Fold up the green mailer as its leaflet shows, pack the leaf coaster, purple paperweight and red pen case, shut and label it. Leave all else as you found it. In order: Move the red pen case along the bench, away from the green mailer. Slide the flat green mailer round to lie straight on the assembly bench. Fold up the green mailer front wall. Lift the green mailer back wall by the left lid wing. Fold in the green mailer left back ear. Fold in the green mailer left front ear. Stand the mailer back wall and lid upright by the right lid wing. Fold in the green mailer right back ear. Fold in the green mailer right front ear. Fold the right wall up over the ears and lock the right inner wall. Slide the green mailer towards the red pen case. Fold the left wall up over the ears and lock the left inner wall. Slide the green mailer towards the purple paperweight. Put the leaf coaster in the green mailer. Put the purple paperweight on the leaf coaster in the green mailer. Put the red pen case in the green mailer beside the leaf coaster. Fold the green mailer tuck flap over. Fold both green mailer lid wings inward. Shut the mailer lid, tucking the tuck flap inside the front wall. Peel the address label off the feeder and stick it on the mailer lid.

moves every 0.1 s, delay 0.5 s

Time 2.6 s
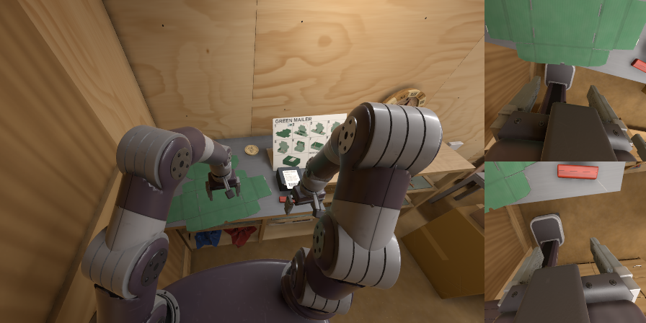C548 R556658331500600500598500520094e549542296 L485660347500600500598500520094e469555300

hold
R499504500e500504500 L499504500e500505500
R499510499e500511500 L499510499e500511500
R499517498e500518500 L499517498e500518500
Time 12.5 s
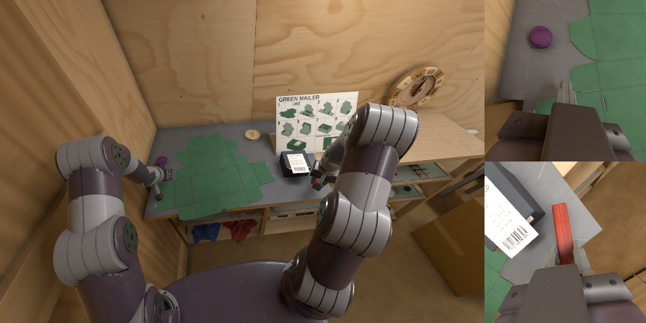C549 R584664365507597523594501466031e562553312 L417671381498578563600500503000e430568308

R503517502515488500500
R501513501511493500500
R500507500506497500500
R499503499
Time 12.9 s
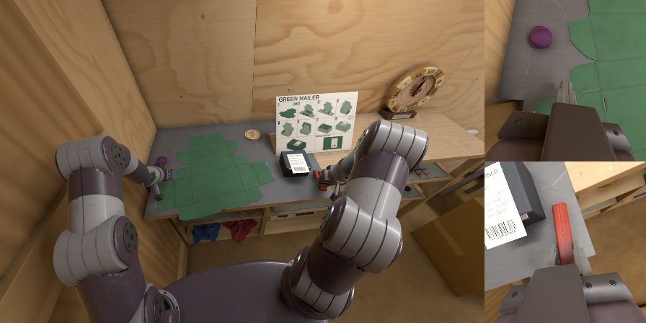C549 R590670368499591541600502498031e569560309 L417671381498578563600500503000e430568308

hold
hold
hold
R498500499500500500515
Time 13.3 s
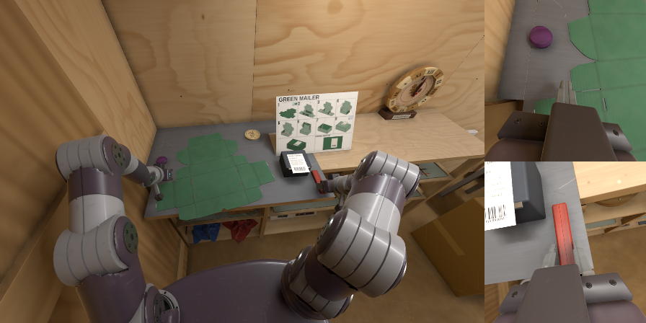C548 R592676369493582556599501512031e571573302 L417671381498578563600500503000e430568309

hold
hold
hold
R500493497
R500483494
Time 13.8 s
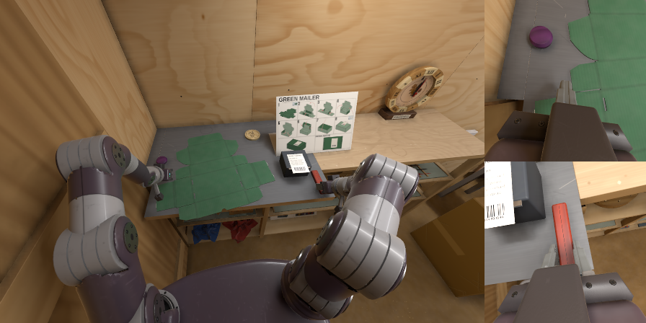C548 R592676369493582557599500512031e571574302 L417671381498578563600500503000e430568309

R500471493
R499461493
R494457496498501500496
R485460502496503501500
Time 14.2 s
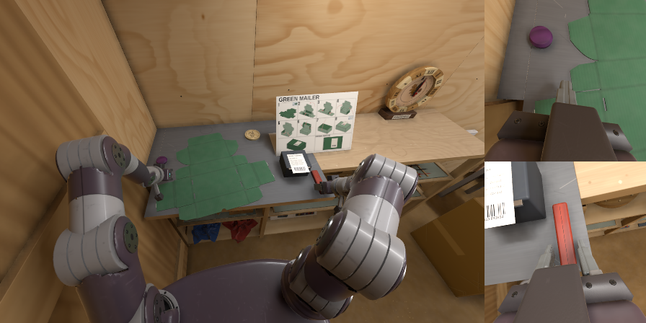C548 R592676369493582557599500512046e570574302 L417671381498578563600500503000e430568309

R471465509494505501491
R458471514492507501500
R451476517492509501490
R449479519494509500500
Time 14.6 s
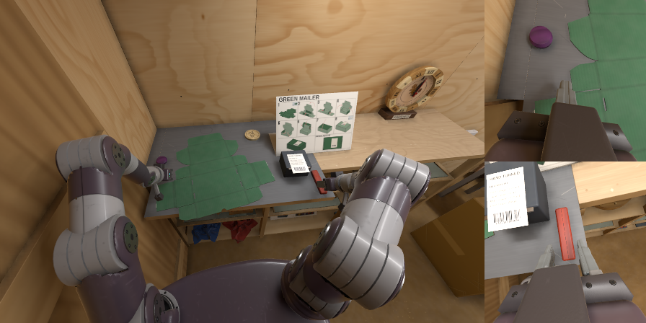C548 R592666367493582557599500512046e568566298 L417671381498578563600500503000e430568309

R449481520497508500491
R449486522501505500500
R450492524505501499486
R456502524508497499500
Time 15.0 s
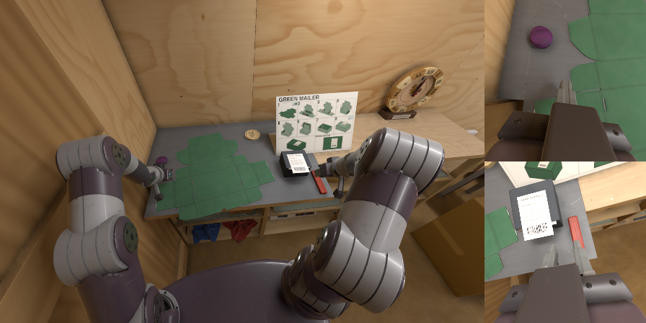C548 R581651370496586551600501505033e560553297 L417671381498578563600500503000e430568309

R463509523510495500500e487514513 Le500501502
R468513522511494501500
R470514522510493500500
R470516521509492501500
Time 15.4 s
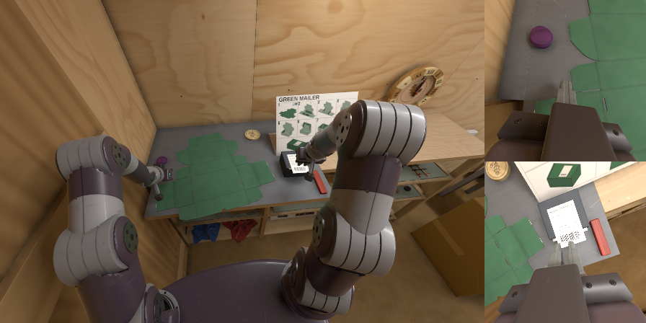C549 R558644379503588547600500493000e548544303 L417671381498578563600500503000e430568308

R471518521509492501500
R467523523507491501500
R460529528504488500500
R456532530500485500500
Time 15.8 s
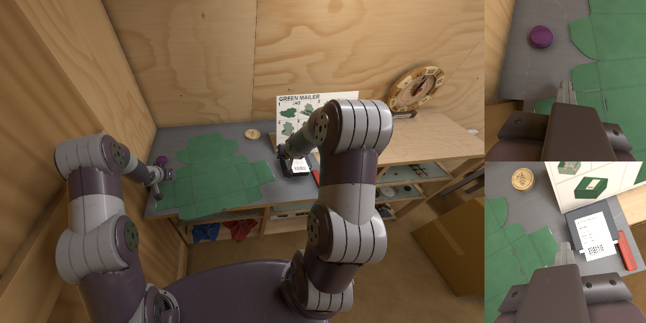C549 R544647388500581558600500500000e544549309 L417670381498578563600500503000e430567308

R457532529498484499500e493596477 Le500501501
R465527523497486499500
R475524518498488497500
R485523516499492494500
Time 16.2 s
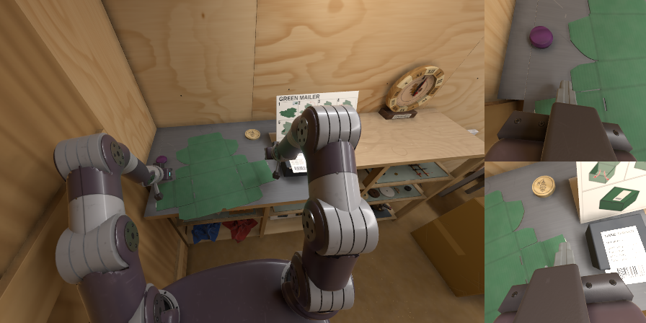C548 R531656398492575566599500512000e539559320 L417670381498578563600500503000e430567309

R493517514500495494500e495530506
R499509509e497509510 Le500501501
hold
hold
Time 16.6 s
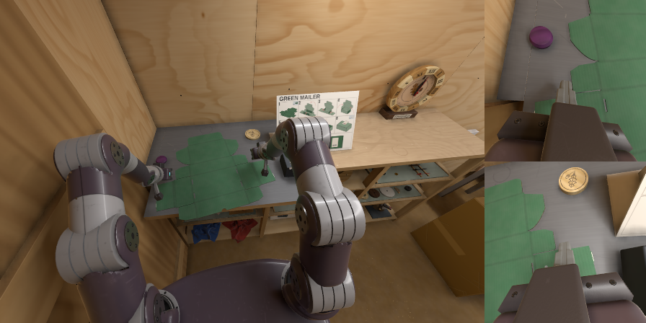C549 R517664406479576562596504528000e536568323 L417670380498578563600500503000e430567308

hold
hold
hold
hold
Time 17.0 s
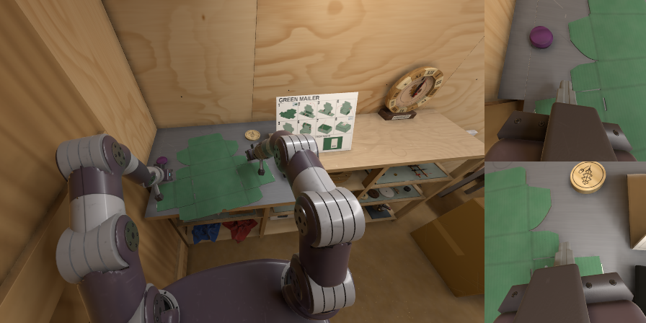C549 R513671411478578559594500535000e534579326 L417671381498578563600500503000e430568309

hold
R499499498
hold
hold
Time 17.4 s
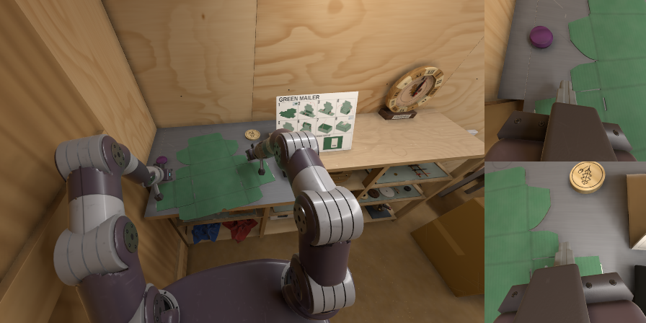C548 R513671411478577559594499535000e534578327 L417671381498578563600500503000e430568309

hold
R501503499 L500503498
R502507499 L500508498
R503508499 L500512497
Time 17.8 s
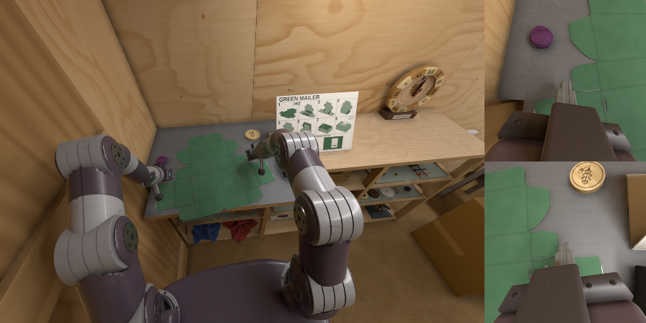C549 R512671411478578559594499535000e534578326 L417671381498578563600500503000e430568308

R503507499 L499514497
R502504499 L499512497
L499508497
R501499499 L500504498
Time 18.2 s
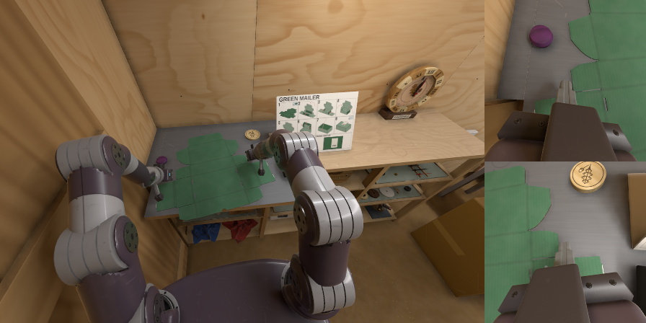C549 R513672411478578559594499535000e534579326 L417672380498578563600500503000e430568309

R501500499 L500503499
hold
hold
R500500499
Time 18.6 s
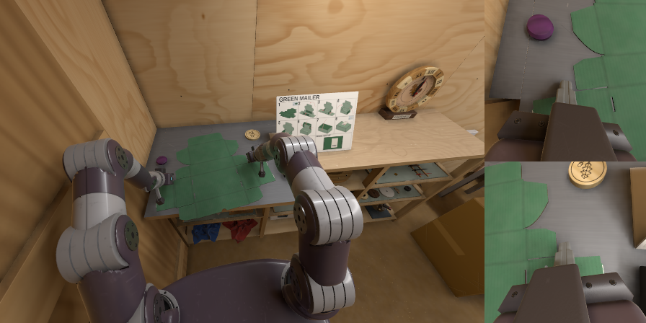C549 R513674411478578559594499535000e535582326 L417677380498578563600500503000e429572310

hold
hold
hold
R500501499 L500502499
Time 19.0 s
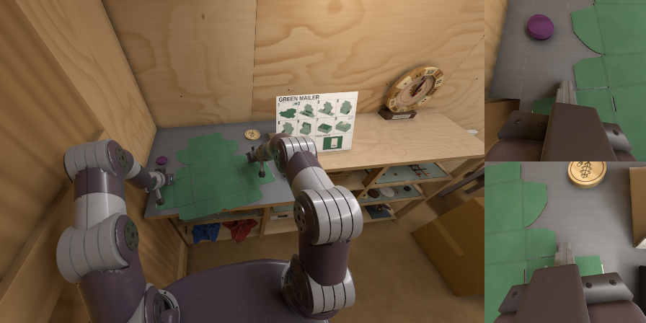C548 R513675411478577559594499535000e534582327 L416677380498577564600500503000e428573311

hold
hold
R500499500
hold
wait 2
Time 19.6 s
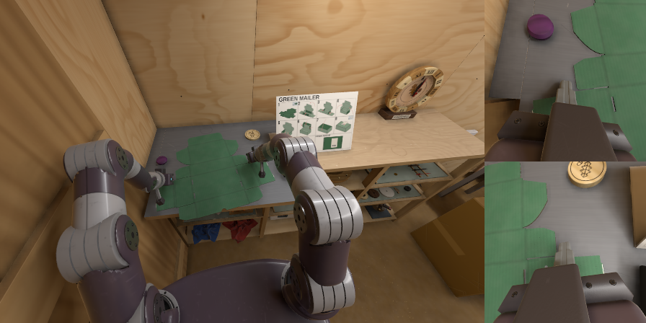C548 R514675411478578559594499535000e535583327 L416677380498577563600500503000e429572311

R500500498 L500501498
R501500495 L501501496
R502500492 L503502493499501501500
R506500487500501501500 L507502490
R510500482499502501500 L511502487499502500500
R515500478500503500500 L515502487499503499500
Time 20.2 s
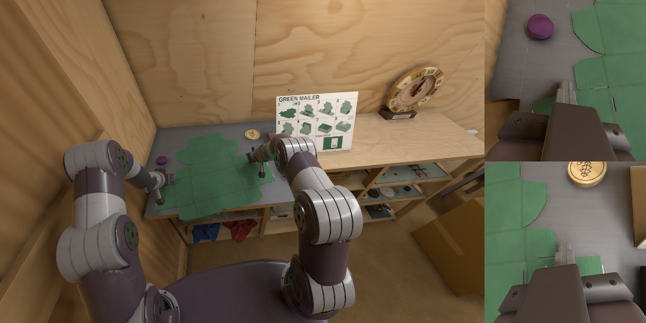C548 R514675411478577559594499535000e535583327 L416677380498577563600500503000e429572311

R518500477500504500500 L518502489499504500500
R520501476500504500500 L520503489499505500500
R522501475500505500500 L522503490499505500500
R523501475499505500500 L523503490499505499500
